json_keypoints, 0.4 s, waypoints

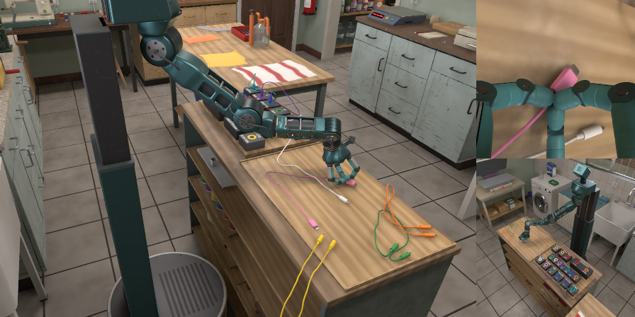R 628 -288 905, 30 -33 -89, -33 -91 23, 2, tips 0 -11 135, 6 3 133, -9 5 135. Base. Camera -170 -1155 1717, 34 77 -54, 92 -39 1
{"arm": {"points": [591.3, -248.2, 1012.2, 631.3, -278.0, 902.5, 623.9, -298.4, 907.6], "thumb": [0.0, -11.4, 134.8], "index": [5.8, 3.4, 133.0], "middle": [-8.8, 5.1, 134.9]}, "base": [0.0, 0.0, 0.000]}

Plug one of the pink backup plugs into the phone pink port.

{"arm": {"points": [591.3, -248.4, 1037.1, 631.0, -279.3, 927.7, 624.3, -297.6, 932.3], "thumb": [0.0, -8.4, 133.8], "index": [3.8, 2.3, 132.0], "middle": [-3.8, 2.1, 131.9]}}
